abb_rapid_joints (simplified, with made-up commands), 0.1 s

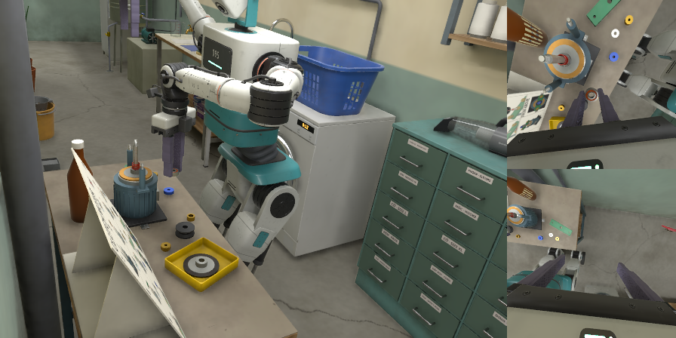R joints -17 131 53 102 136 -105 44, 340 -278 1205, 0 0 -100, 0 -100 0, 128. L joints 96 55 -95 129 92 -87 18, 345 201 914, 0 0 -100, -83 -56 0, 31. Torso joints 346. Base. Camera 699 1192 1432, -47 -77 -43, -87 48 11
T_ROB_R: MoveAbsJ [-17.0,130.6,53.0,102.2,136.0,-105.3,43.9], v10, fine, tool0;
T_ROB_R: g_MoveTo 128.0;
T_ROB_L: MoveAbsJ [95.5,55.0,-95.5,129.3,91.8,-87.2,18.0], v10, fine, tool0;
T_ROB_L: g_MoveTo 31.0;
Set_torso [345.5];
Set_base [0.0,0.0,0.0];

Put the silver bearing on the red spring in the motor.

T_ROB_R: MoveAbsJ [-17.0,130.6,53.0,102.1,136.0,-105.3,43.9], v10, fine, tool0;
T_ROB_L: MoveAbsJ [100.0,53.4,-90.9,123.8,98.9,-92.6,7.3], v400, fine, tool0;
T_ROB_L: g_MoveTo 0.0;
